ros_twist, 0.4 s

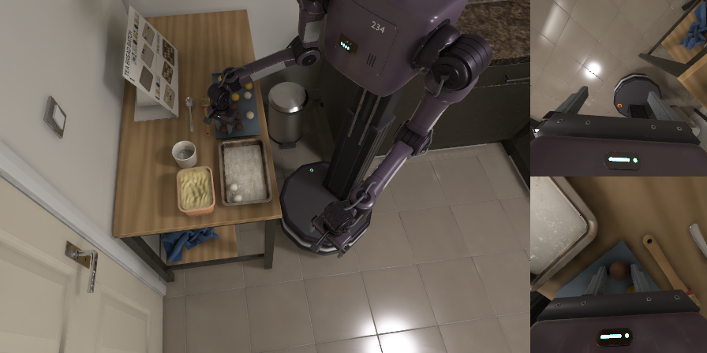R 332 -401 823, 0 0 -100, 35 -94 0, 44. L 423 240 926, 0 0 -100, 0 -100 0, 110. Base. Camera 824 370 2014, -34 -35 -87, -73 68 1

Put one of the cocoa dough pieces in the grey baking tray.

right_twist: {linear: {x: -0.001, y: -0.001, z: 0.000}, angular: {x: 0.00, y: 0.00, z: 0.00}}
right_gripper: {position: 0.025}
left_twist: {linear: {x: 0.000, y: 0.001, z: 0.000}, angular: {x: 0.00, y: 0.00, z: 0.00}}
left_gripper: {position: 0.110}
cmd_vel: {linear: {x: 0.000, y: 0.000}, angular: {z: 0.000}}
